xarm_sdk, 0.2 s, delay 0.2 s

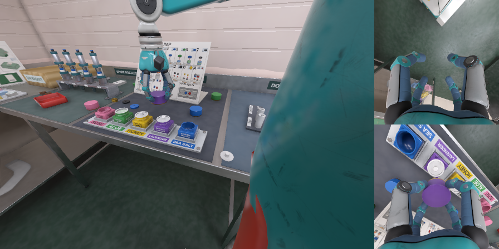R 429 -333 127, 1 -1 -100, 98 20 1, 49, tips 0 -31 123, 31 0 123, 0 31 123, -31 0 123. L 334 217 137, 1 0 -100, -100 1 -1, 59, tips 0 36 123, 36 0 123, 0 -36 123, -36 0 123. Base. Head -54 34. Camera 127 -72 276, 48 -67 -57, -81 -58 0
right.set_servo_cartesian([429.3, -333.1, 126.8, 179.4, 0.5, 101.6])
right.set_gripper_position(328)
right.move_thumb(0.0, -31.2, 123.1)
right.move_index(30.9, 0.0, 123.1)
right.move_middle(0.0, 30.9, 123.2)
right.move_ring(-31.4, 0.0, 122.7)
left.set_servo_cartesian([334.3, 217.4, 137.4, -179.4, 0.1, -90.3])
left.set_gripper_position(400)
left.move_thumb(0.0, 36.4, 123.3)
left.move_index(36.2, 0.0, 122.9)
left.move_middle(0.0, -36.3, 123.3)
left.move_ring(-36.4, 0.0, 123.1)
base.move(0.0, 0.0, 0.0)
head.move(-54.4, 34.5)

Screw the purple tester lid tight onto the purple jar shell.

right.set_servo_cartesian([401.2, -317.1, 109.2, 179.9, 0.3, 129.9])
right.set_gripper_position(230)
right.move_thumb(0.0, -21.5, 120.6)
right.move_index(18.0, 0.0, 119.7)
right.move_middle(0.0, 16.1, 118.8)
right.move_ring(-18.0, 0.0, 119.0)
left.set_servo_cartesian([334.2, 217.7, 136.9, -179.4, 0.1, -90.3])
left.set_gripper_position(402)
left.move_thumb(0.0, 36.5, 123.2)
left.move_index(36.0, 0.0, 123.0)
left.move_middle(0.0, -36.6, 123.3)
left.move_ring(-36.3, 0.0, 123.1)
base.move(-0.1, 0.0, 0.0)
